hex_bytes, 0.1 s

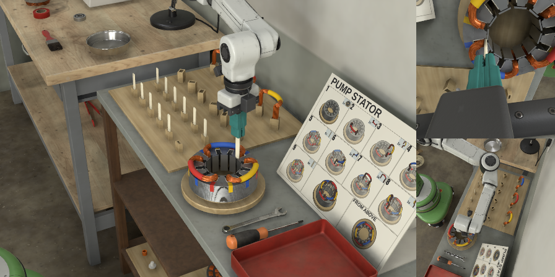R 65 850 1329, 1 100 1, -76 1 -65, 2. Base. Camera 1007, -1 55 84, 100 1 0

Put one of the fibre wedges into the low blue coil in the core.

7FC80083E800800800FFF800800800
